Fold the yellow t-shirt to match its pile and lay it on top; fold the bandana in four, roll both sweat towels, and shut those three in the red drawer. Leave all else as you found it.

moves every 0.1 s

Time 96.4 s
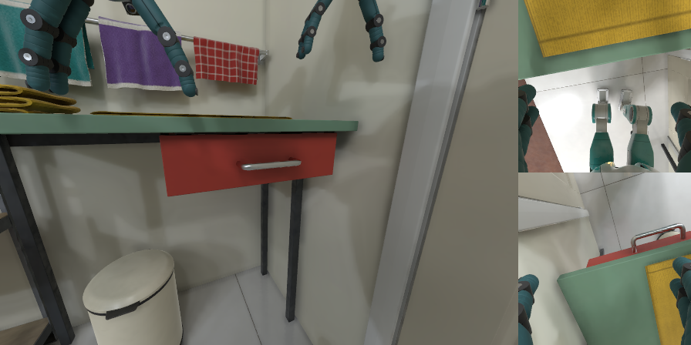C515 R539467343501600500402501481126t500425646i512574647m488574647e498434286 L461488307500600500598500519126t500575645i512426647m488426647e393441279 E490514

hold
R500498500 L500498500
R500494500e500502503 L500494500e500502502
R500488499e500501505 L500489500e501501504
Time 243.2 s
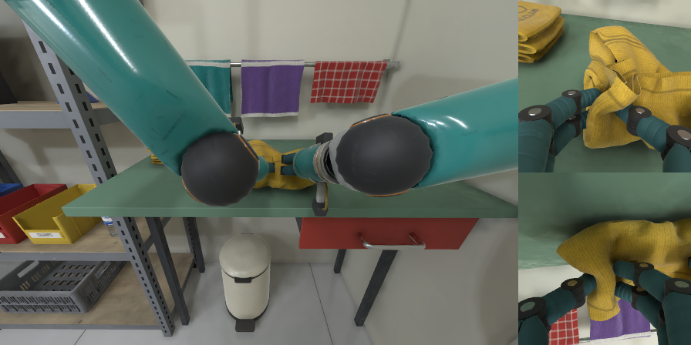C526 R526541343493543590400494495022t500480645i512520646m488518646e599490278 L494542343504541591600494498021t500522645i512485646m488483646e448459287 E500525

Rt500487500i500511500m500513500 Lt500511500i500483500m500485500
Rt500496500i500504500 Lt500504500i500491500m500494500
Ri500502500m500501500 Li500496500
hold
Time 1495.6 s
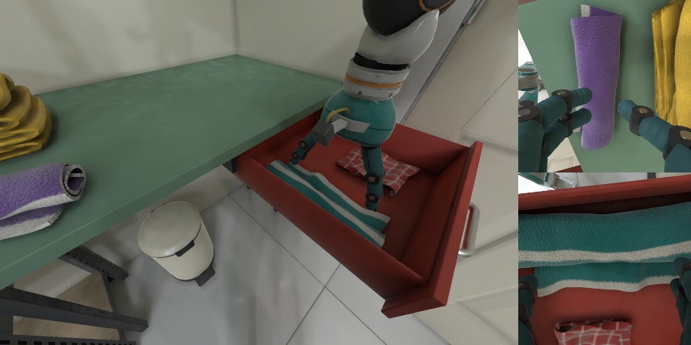C546 R534558305500600501434500575126t500425646i512574647m488574647e598461305 L411512268495600508453491588025t500522645i512480646m488480647e380431202 E482545

R486498487500498500500
R487500487500498500500
R492500492
hold
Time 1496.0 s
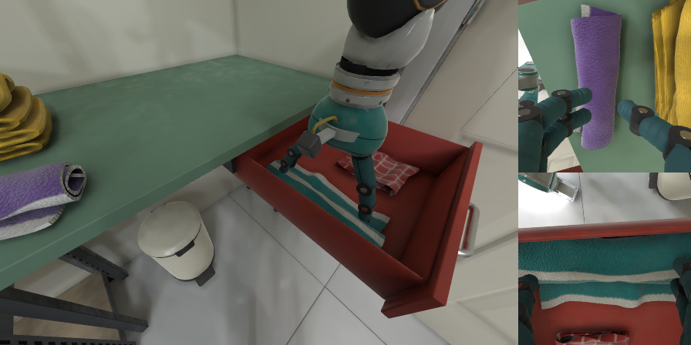C546 R529558300500600500432500573126t500425646i512574647m488574647e593462306 L411512268495600508453491588025t500522645i512480646m488480647e380431202 E482545

hold
hold
R497505498
R494510496
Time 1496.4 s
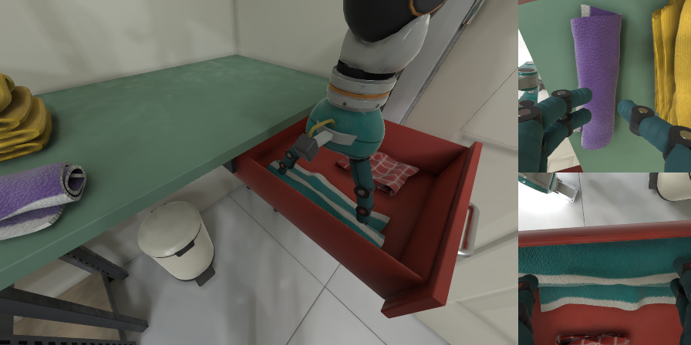C546 R528559299500600500432500573126t500425646i512574647m488574647e593463307 L411512268495600508453491588025t500522645i512480646m488480647e380431202 E482545

R494513496
R496513498
R498514498
R499514499
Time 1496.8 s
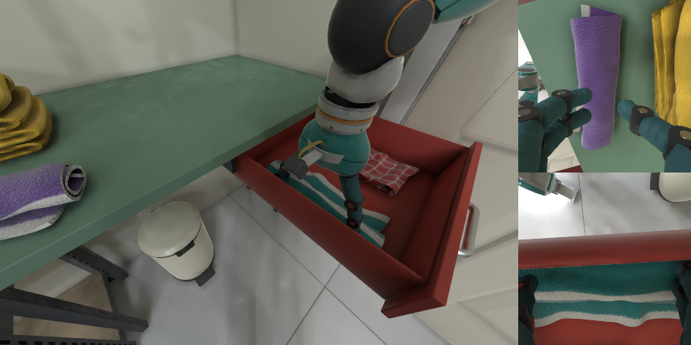C546 R527565298500600500432500573126t500425646i512574647m488574647e590468307 L411512268495600508453491588025t500522645i512480646m488480647e380431202 E482545

R502509502
R505503505
R506500507
R506500506
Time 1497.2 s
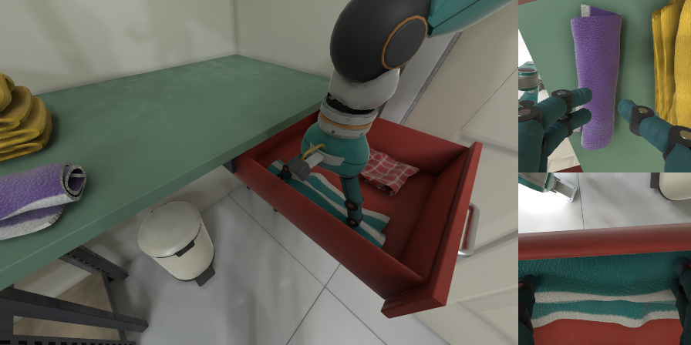C546 R529567301500600500432500573126t500425646i512574647m488574647e591469307 L411512268495600508453491588025t500522645i512480646m488480647e380431202 E482545

R506500506
R506500506
R506500506
R506500505
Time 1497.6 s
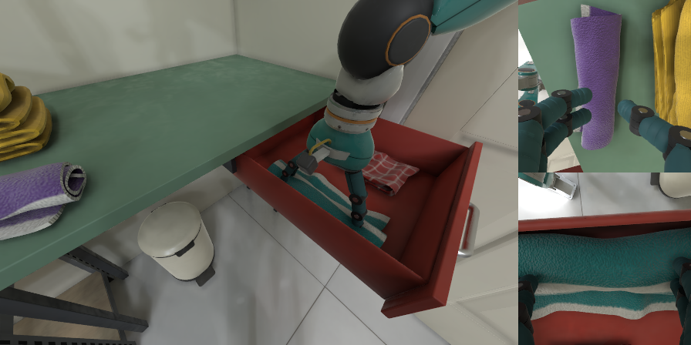C546 R531567303500600500432500573126t500425646i512574647m488574647e593468306 L411512268495600508453491588025t500522645i512480646m488480647e380431202 E482545

R503500503
R501500501
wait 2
R502503502
R503505504
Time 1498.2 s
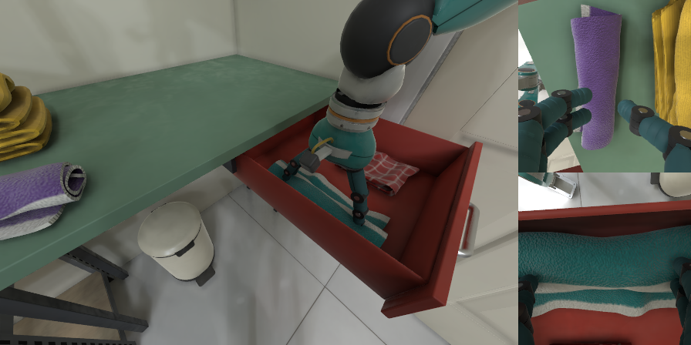C546 R532567304500600500432500573126t500425646i512574647m488574647e594468306 L411512268495600508453491588025t500522645i512480646m488480647e380431202 E482545

R505505505
R506503506e502497500
R506502506
R506501506
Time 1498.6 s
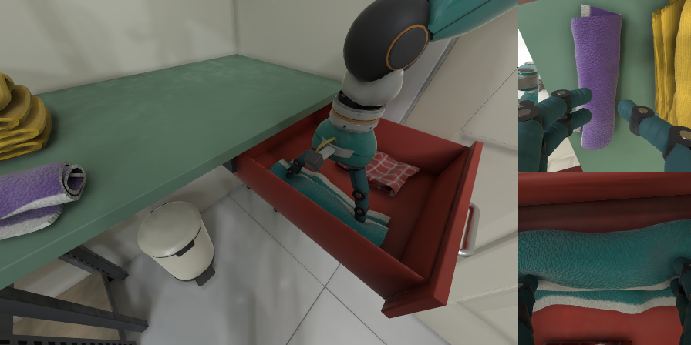C546 R534569306500600500432500573126t500425646i512574647m488574647e595467306 L411512268495600507453491588025t500522645i512480646m488480647e380431202 E482545

R507500506
R507501506
R506501506
R505501506
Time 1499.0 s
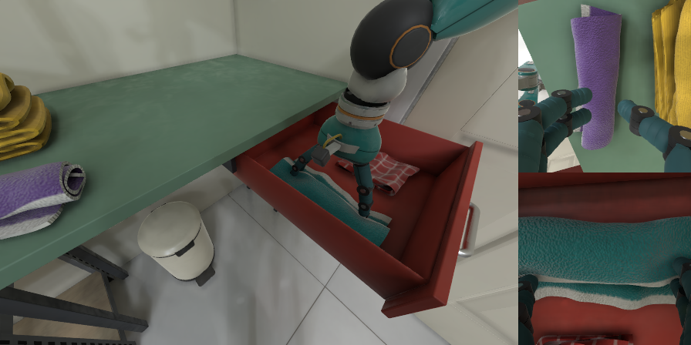C546 R537569309500600500432500573126t500425646i512574647m488574647e597467305 L411512268495600508453491588025t500522645i512480646m488480647e380431202 E482545

R503500504
hold
hold
Ri500500499
hold
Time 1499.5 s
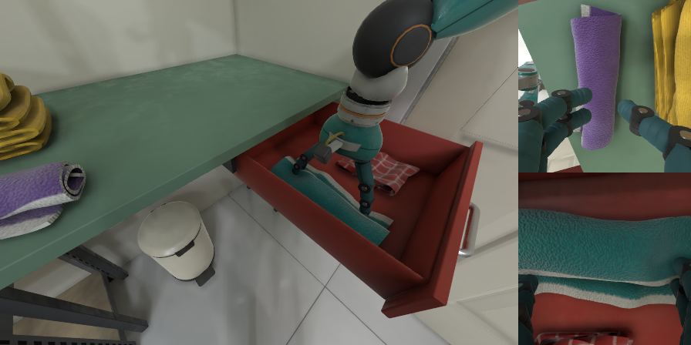C546 R538569310500600500432500573126t500425646i512574647m488574647e598466305 L411512268495600508453491588025t500522645i512480646m488480647e380431202 E482545

hold
R500495500
R500488500
R500485499500501500500i500500501
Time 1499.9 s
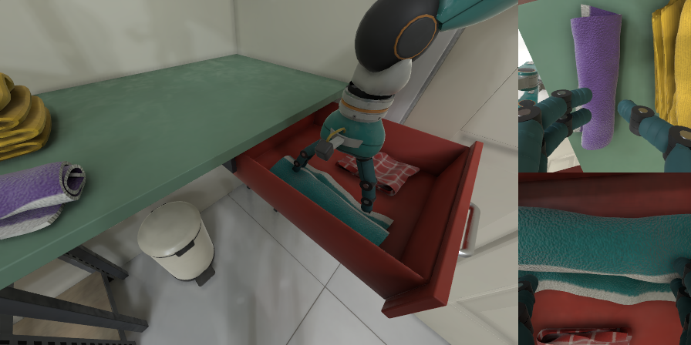C546 R538566310500600501432500573126t500425646i512574646m488574647e599465304 L411512268495600508453491588025t500522645i512480646m488480647e380431202 E482545

R499487498500502500500
R497488496499503500500
R494490495500503500500
R492494492500504500500
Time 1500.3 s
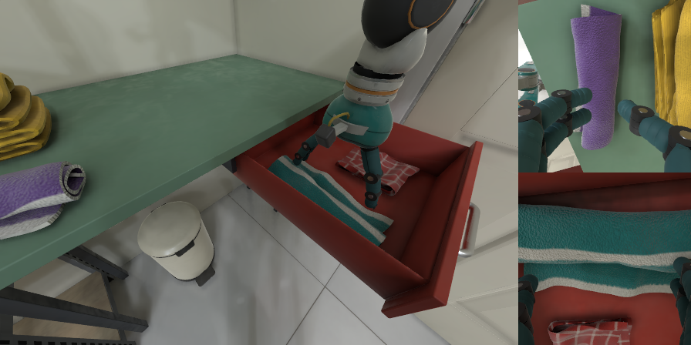C546 R537561309500600500435500576126t500425646i512574647m488574647e599462304 L411512268495600508453491588025t500522645i512480646m488480647e380431202 E482545

R490497490500504500500
R490499490500504500500
R490501490500503500500
R490502490500503500500
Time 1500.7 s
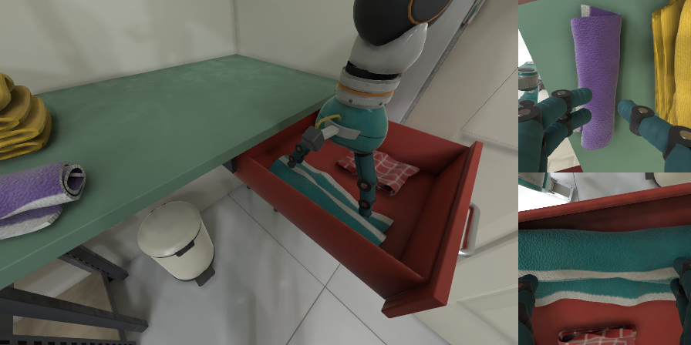C546 R532560304500600500439500579126t500425646i512574647m488574647e596463305 L411512268495600508453491588025t500522645i512480646m488480647e380431202 E482545

R491501491500503500500
R494501494e492499503
Re495498502
hold
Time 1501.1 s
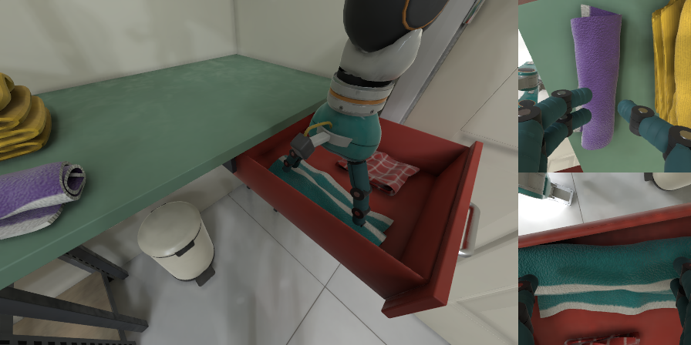C546 R530561302500600500441500581126t500425646i512574647m488574647e593464307 L411512268495600508453491588025t500522645i512480646m488480647e380431202 E482545

hold
R505499506500501500500t500505500i500496500m500496500
R510500511500502500500t500509500i500494500m500494500
R513500512500503500500t500504501i500498501m500498501
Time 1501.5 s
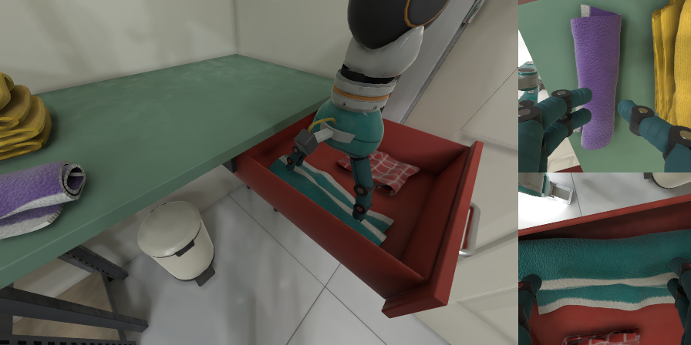C546 R532561304500600500442500582123t500430646i512570647m488570647e595463306 L411512268495600508453491588025t500522645i512480646m488480647e380431202 E482545

R513500512500503500500t500500499i500499499m500499499
R513500513500503500500t500502499i500497499m500497499
R512501512500503500500i500497499m500497499
R512502512500503500500t500504500i500496500m500496500
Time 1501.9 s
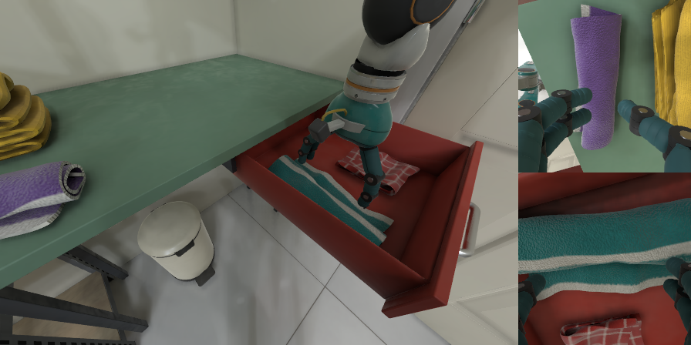C546 R537561309500600501446500584117t500433646i512567647m488567647e600462304 L411512268495600508453491588025t500522645i512480646m488480647e380431202 E482545

R512504511500504500500t500503501i500497501m500497501
R511508511500504500500t500501500i500498500m500498500
R509511510500503500500t500502501i500497501m500497501
R507514507500503500500t500500499i500500499m500500499
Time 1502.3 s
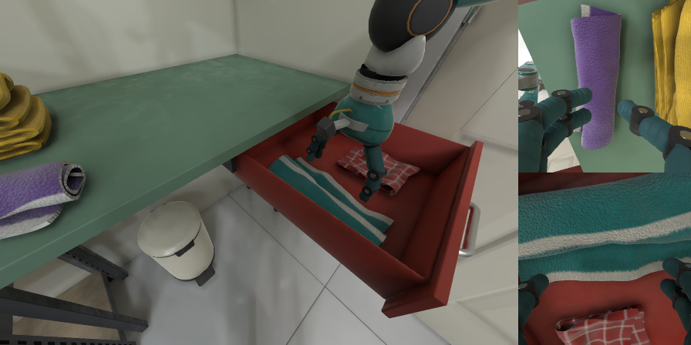C546 R542564314500600500451500587111t500435646i512564647m488564647e603463303 L411512268495600508453491588025t500522645i512480646m488480647e380431202 E482545

R504516504500503500500t500503500i500498500m500498500
R502517503t500499499i500502499m500502499
R501516501i500501500m500501500
R501510500
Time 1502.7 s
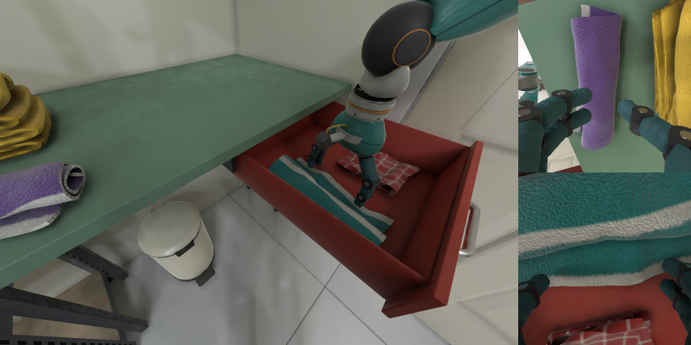C546 R544571316500600500453500588111t500436645i512564647m488564647e602468303 L411512268495600508453491588025t500522645i512480646m488480647e380431202 E482545

hold
hold
hold
R500503501
R500507501
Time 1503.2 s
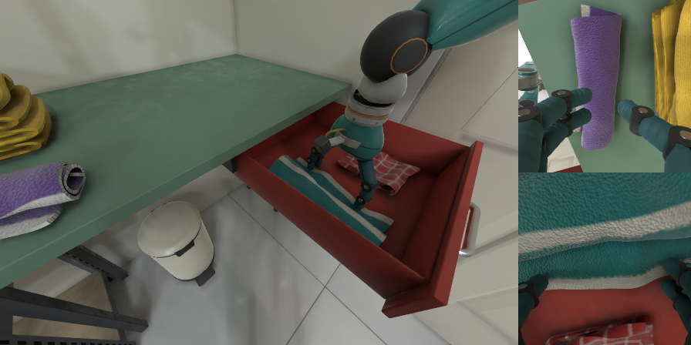C546 R544572316500600500453500588112t500435645i512564647m488564647e602468303 L411512268495600508453491588025t500522645i512480646m488480647e380431202 E482545

hold
hold
R500501499
hold
R500501500t500496501i500504500m500504500
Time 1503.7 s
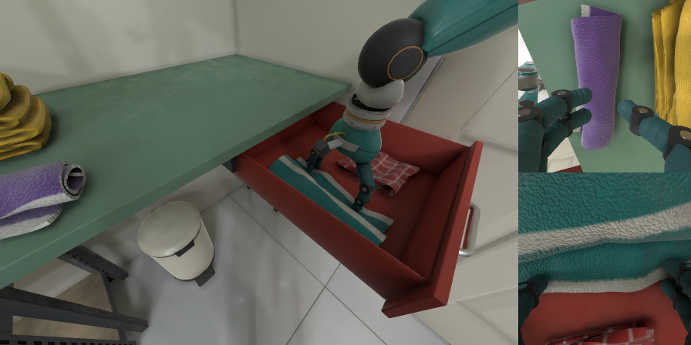C546 R544574316500600501453499588112t500435645i512564647m488564647e601469303 L411512268495600508453491588025t500522645i512480646m488480647e380431202 E482545

R502501502500498500500t500493501i500507500m500506500
R504501503500496500500t500493500i500507500e499496500
R505501504500496500500t500496499i500505499
R505501505500496500500
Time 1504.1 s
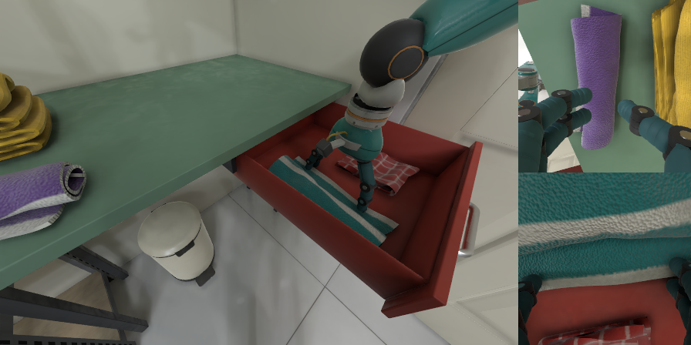C545 R545574317500600500449499586125t500428646i512571647m488570647e601468303 L411512268495600508453491588025t500522645i512480646m488480647e380431202 E482545

R505501505500496500500
R505500505500496499500
R505501504500496499500i500501500
R505501504500495500500
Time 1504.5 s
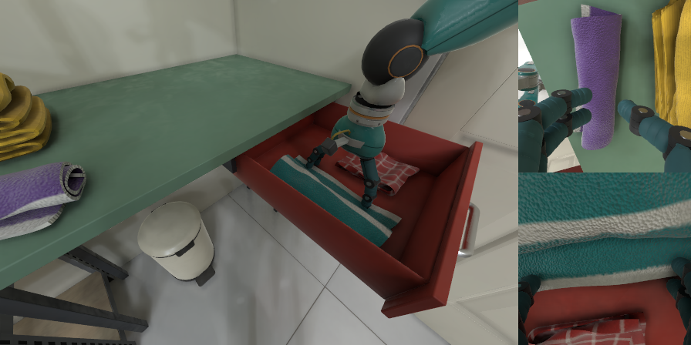C546 R547574319500600500444500583126t500427645i512572646m488570647e602468303 L411512268495600508453491588025t500522645i512480646m488480647e380431202 E482545

R506501505500495500500t500500499i500499500
R505501505500496500500t500501500
R505500504500496500500
R505500504500496500500i500499500
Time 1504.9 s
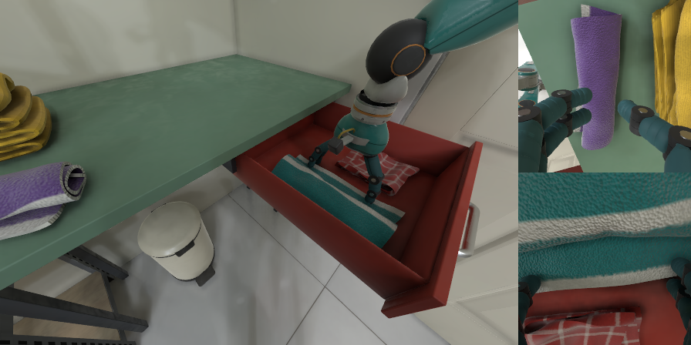C546 R549574321500600500439500579126t500428645i512572646m488570647e603467302 L411512268495600508453491588025t500522645i512480646m488480647e380431202 E482545

Rt500501501
hold
Ri500499501
Ri500498501
hold
R500500500t500504501i500495501m500496500
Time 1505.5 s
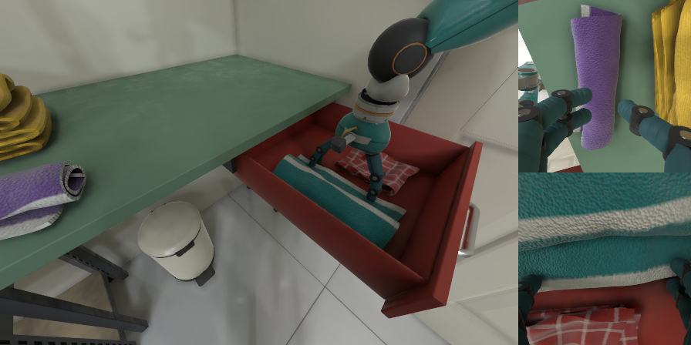C546 R550574321500600500437500578125t500428645i512571646m488570647e603467302 L411512268495600508453491588025t500522645i512480646m488480647e380431202 E482545

R500493500t500512500i500487500m500488500
R500485500500499500500
R499481499500496500500t500509499i500489499m500490499
R497481497500492500500t500506500i500496500m500496500
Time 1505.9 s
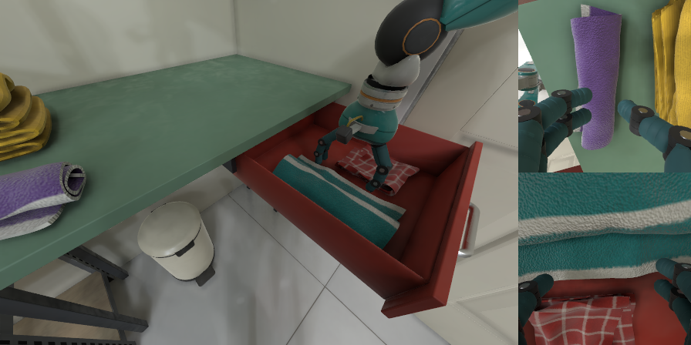C546 R549567321500600500434500575098t500441646i512556646m488556647e605464301 L411512268495600508453491588025t500522645i512480646m488480647e380431202 E482545

R496482496500488500500t500505500i500495500m500496500
R494484494500486500500t500501500i500498500m500499500
R494486493500486500500t500500501i500493500m500494500
R494488493499485500500t500500499i500498500m500497500
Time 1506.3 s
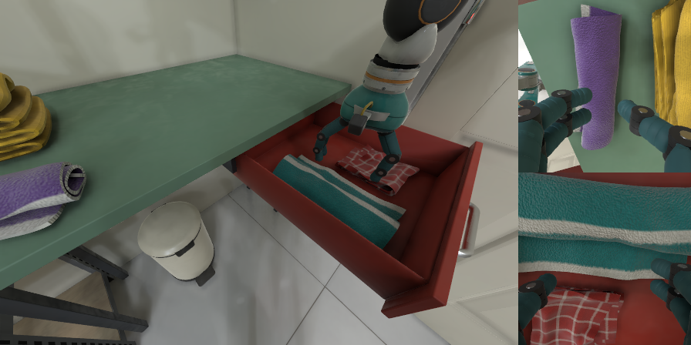C546 R547561318500600500420500560092t500443646i512551647m488552647e606460301 L411512268495600508453491588025t500522645i512480646m488480647e380431202 E482545

R494492494499484500500t500502500i500498500
R495496495500484499500t500509500i500495500m500495500e496495502
R496498494500484499500t500501500i500499500m500499500e495495503
R495497494500484500500t500500499i500502500m500501500
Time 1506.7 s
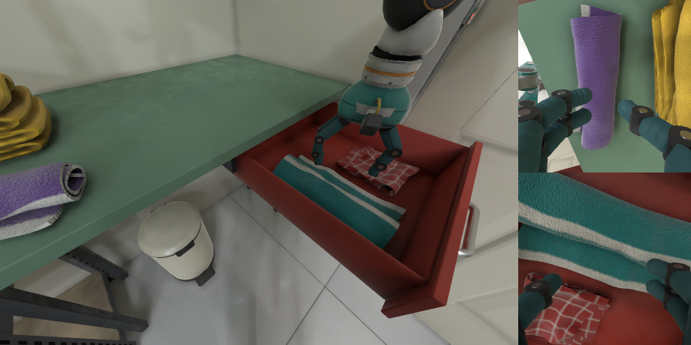C546 R545558316500600500408500538084t500448646i512549647m488550647e604458301 L411512268495600508453491588025t500522645i512480646m488480647e380431202 E482545

R495498494500484500500t500498500
R495497495500484500500
R495498494500484500500
R495499494500484500500
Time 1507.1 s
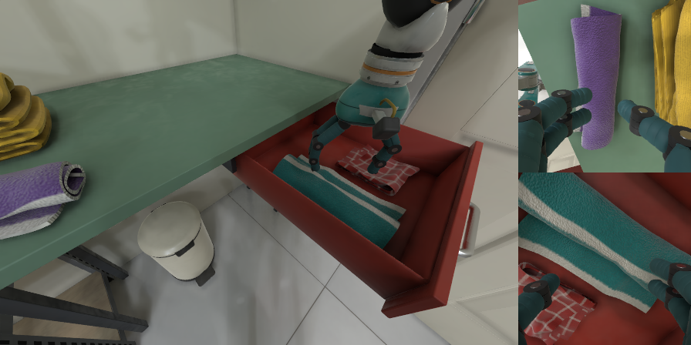C546 R542557313500600501401500515088t500447646i512551647m488551647e603457302 L411512268495600508453491588025t500522645i512480646m488480647e380431202 E482545

R495499494500484500500
R495499495499484500500
R496499495499484500500
R497499496500484500500
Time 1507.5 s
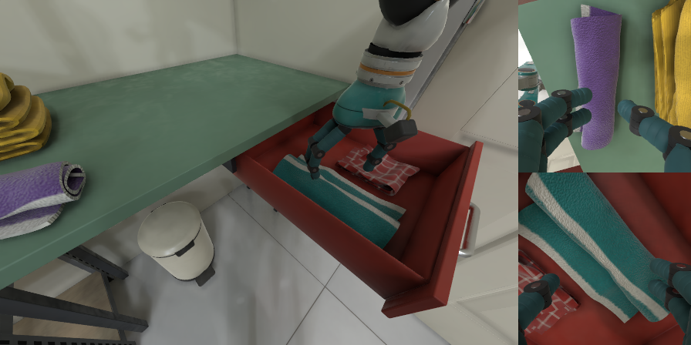C546 R541557311500600500401500490088t500447646i512551647m488551647e602457302 L411512268495600508453491588025t500522645i512480646m488480647e380431202 E482545

R497500496500484500500
R497501496500484500500
R496501496500484499500e493497503
R496501496501484499500
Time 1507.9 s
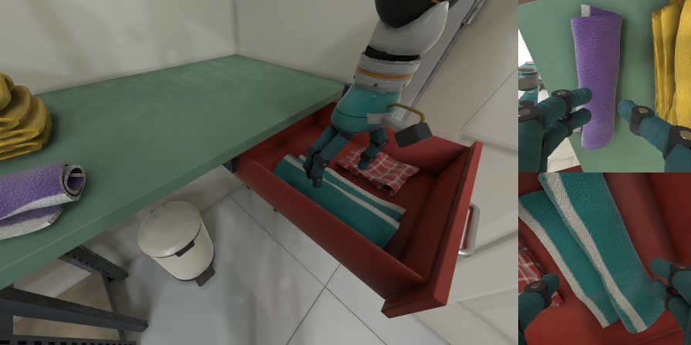C546 R539557309501600501406501466088t500447646i512551647m488551647e600457303 L411512268495600508453491588025t500522645i512480646m488480647e380431202 E482545

R496501497501484499500
R498503497500484499500
R498503497500484499500
R498503497500484499500
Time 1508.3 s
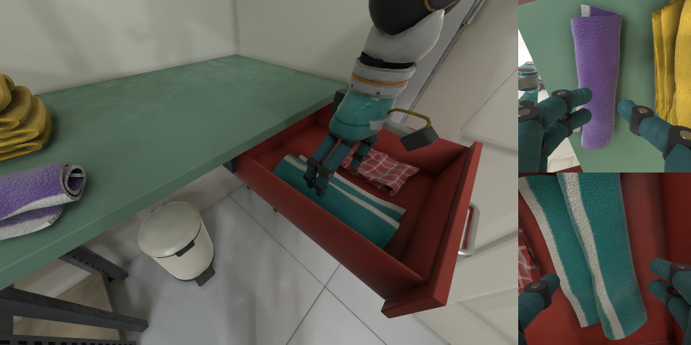C546 R538558308502600501417503444088t500447646i512551647m488551647e598457304 L411512268495600508453491588025t500522645i512480646m488480647e380431202 E482545

R498503498501484499500
R498503499501485500500
R499503499500491500500
hold
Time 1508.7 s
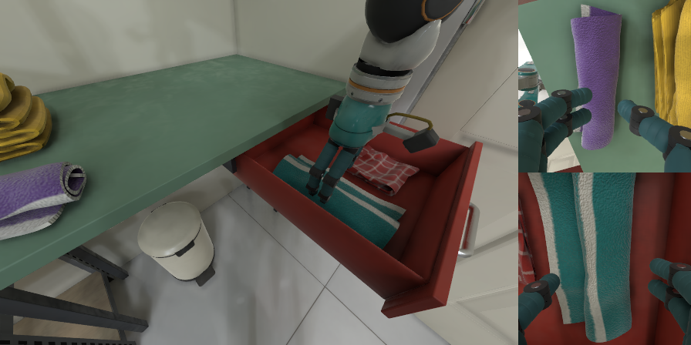C546 R537560307502600503428504430088t500447646i512551647m488551647e597458305 L411512268495600508453491588025t500522645i512480646m488480647e380431202 E482545

hold
hold
R500505500500499500500t500506500i500495500m500495500
R499511500
R499514499500499500500
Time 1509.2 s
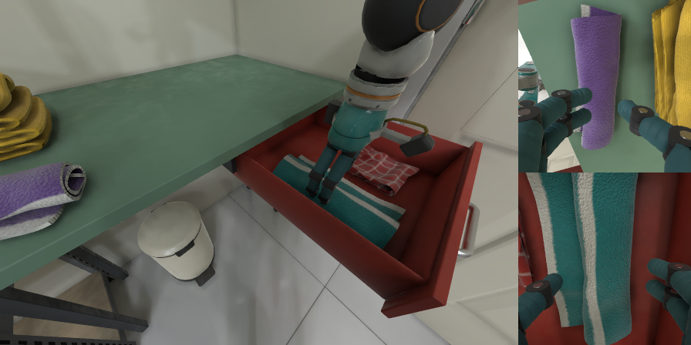C545 R537562307502600502429503430080t500451646i512548646m488548647e596459305 L411512268495600508453491588025t500522645i512480646m488480647e380431202 E482545

R500515500t500503500
R500515500t500499500i500499500m500499500e494507503
R500513500501500499500t500499500i500497500m500497500
R500511500t500506500i500492500m500493500
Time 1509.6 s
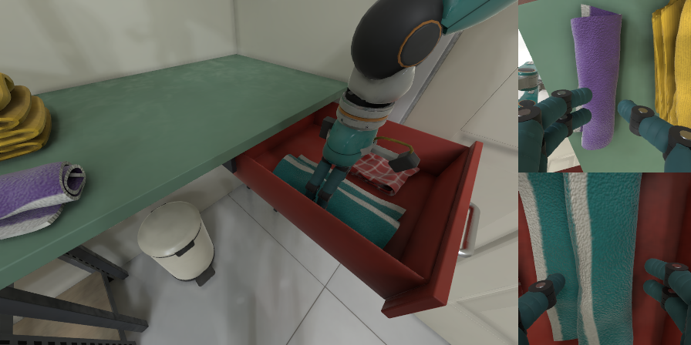C546 R537568307503600503429504429077t500452646i512546646m488546647e593463307 L411512268495600508453491588025t500522645i512480646m488480647e380431202 E482545

R500509500t500501500i500498500m500499500
R500505500i500502500m500502500
hold
R500500500
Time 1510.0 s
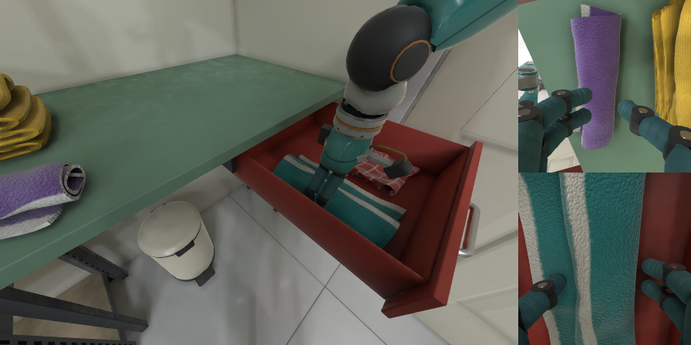C546 R537571307504600503429505429075t500453646i512545647m488545647e592464307 L411512268495600508453491588025t500522645i512480646m488480647e380431202 E482545

hold
Rt500504500i500496500m500496500
Rt500511500i500488500m500488500
Rt500511500i500488500m500488500
Rt500511500i500488500m500488500
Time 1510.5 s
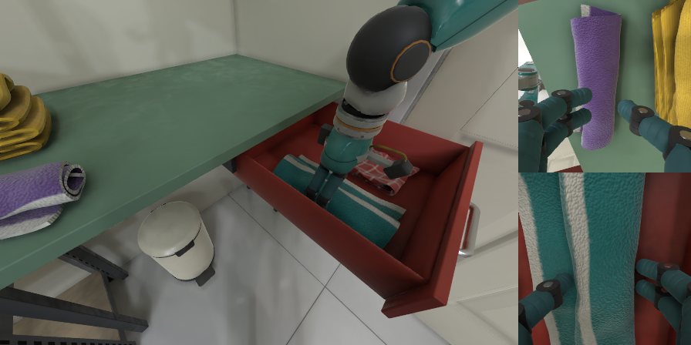C546 R537571307503600503429505429058t500462646i512536647m488537647e593464307 L411512268495600508453491588025t500522645i512480646m488480647e380431202 E482545

Rt500512500i500489500m500488500
Rt500505499i500496500m500496500
Rt500511497i500492498m500492498
Rt500515495i500488497m500489497
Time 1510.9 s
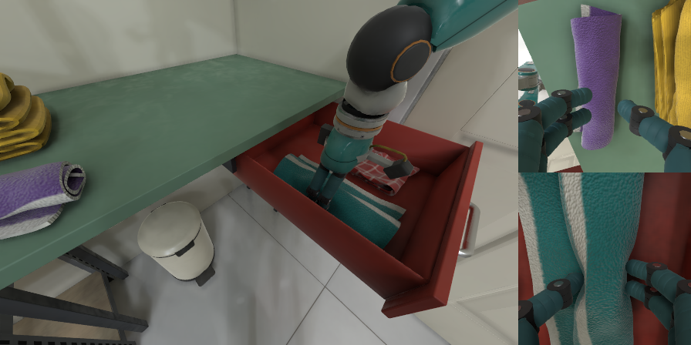C546 R537571307503600503429505429038t500472645i512527646m488527646e593464307 L411512268495600508453491588025t500522645i512480646m488480647e380431202 E482545

Rt500513497
R500500500501500499500m500492499
Rt500502500i500497500m500496500
R499501500501500499500t500500501i500499501m500499501
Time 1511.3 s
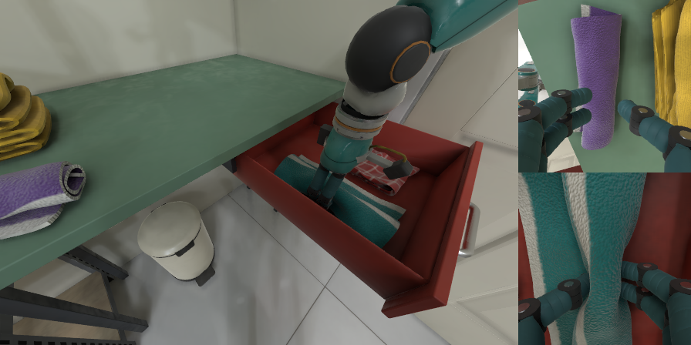C546 R537571307504600504429506429018t500483643i512518644m488518645e592464307 L411512268495600508453491588025t500522645i512480646m488480647e380431202 E482545

R500501500501500499500t500498502
R500501500501500499500i500500501m500501501
R500501499501500499500t500499501
R499501499501500499500
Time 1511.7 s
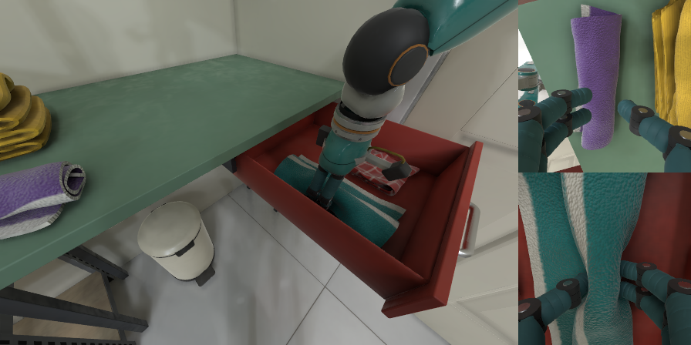C546 R537571307506600506430508430021t500480645i512518646m488519646e591465307 L411512268495600508453491588025t500522645i512480646m488480647e380431202 E482545

R500500500501500499500t500499500
R500500500501500499500
R500500500501500499500i500501500
Ri500501501
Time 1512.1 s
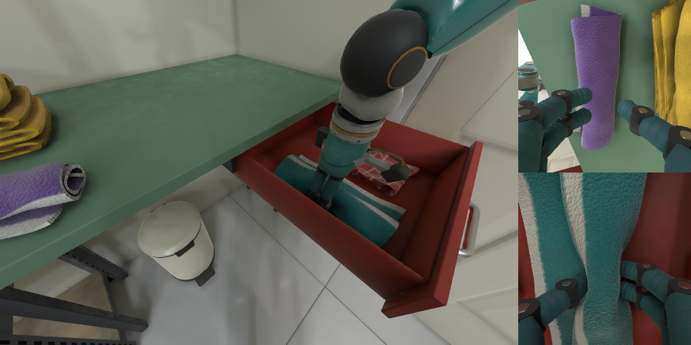C546 R537571307507599507430510430023t500479645i512519646m488519646e590465308 L411512268495600508453491588025t500522645i512480646m488480647e380431202 E482545

hold
Rt500500501
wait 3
Ri500499500
hold
hold
R501500501497500503500
R502499501493500507500
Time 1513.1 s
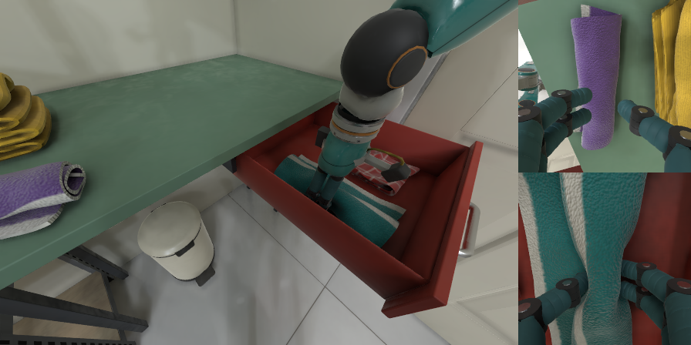C546 R537571307506600506430508430023t500479646i512519647m488519646e591465307 L411512268495600508453491588025t500522645i512480646m488480647e380431202 E482545

R502498501491500509500
R502498502490500509500
R502499502490500510500
R502499502489500511500
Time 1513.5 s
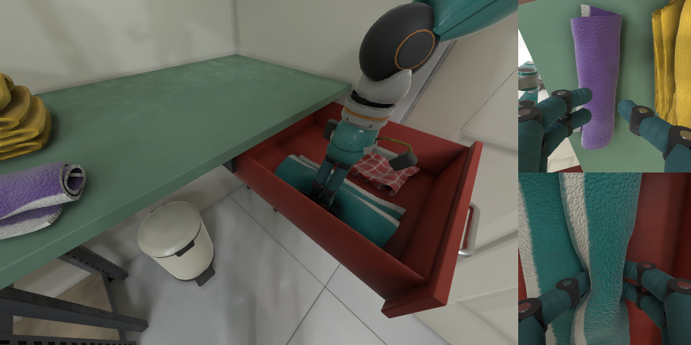C546 R538570308492599492430488430023t500479646i512519647m488519646e599464304 L411512268495600508453491588025t500522645i512480646m488480647e380431202 E482545

R503498502489500511500
R503498503489500512500
R502499503488500512500
R502499502488499512500
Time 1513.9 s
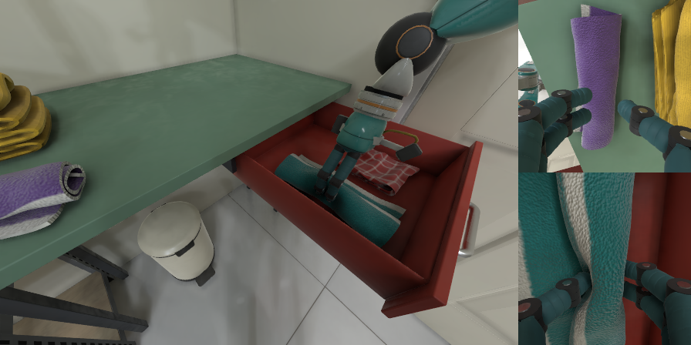C546 R539569308475594475433465434023t500479646i512519647m488519646e606467301 L411512268495600508453491588025t500522645i512480646m488480647e380431202 E482545

R502499502488499513500
R502499503488500513500
R502500503488500512500
R502500502488500512500
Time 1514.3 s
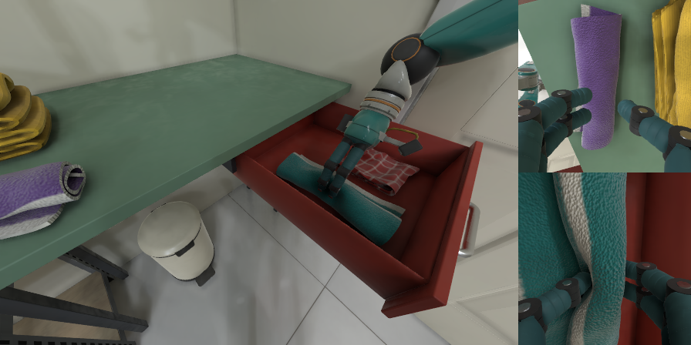C546 R539569309459581459442442442023t500479646i512519647m488519646e610475298 L411512268495600508453491588025t500522645i512480646m488480647e380431202 E482545

R502500502488500512500
R502500502489500511500e496518499
R501500502490500511500
R501501502491500510500
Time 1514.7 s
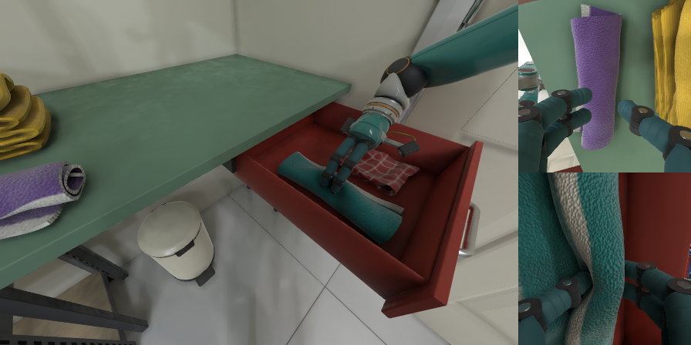C546 R540568310446565447454424454023t500479646i512519647m488519646e609483297 L411512268495600508453491588025t500522645i512480646m488480647e380431202 E482545

R501501502491500509500e495524495
R501501501492500507500
R501501500496500504500
hold
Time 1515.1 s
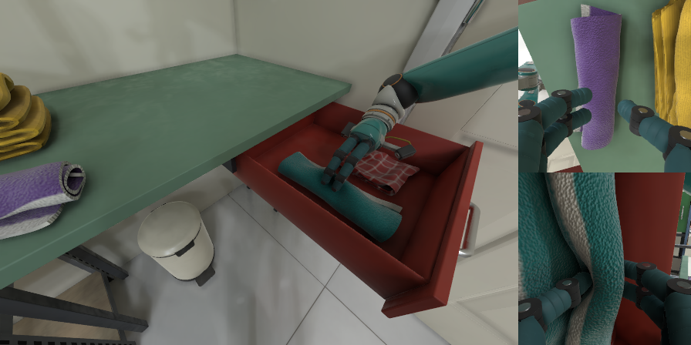C546 R540568310440553440462415462023t500479646i512519647m488519646e606491295 L411512268495600508453491588025t500522645i512480646m488480647e380431202 E482545

Re501504498
hold
hold
hold
hold
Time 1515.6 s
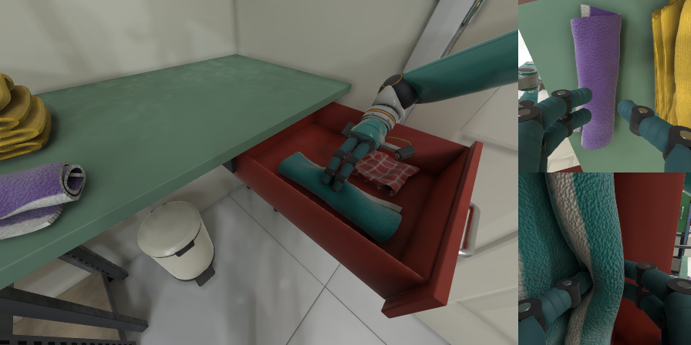C546 R540568310440553440462415462023t500479646i512519647m488519646e607492295 L411512268495600508453491588025t500522645i512480646m488480647e380431202 E482545

R498500498499500500500
R496500496
R495500495499500501500e502506496
R495500494e503507495
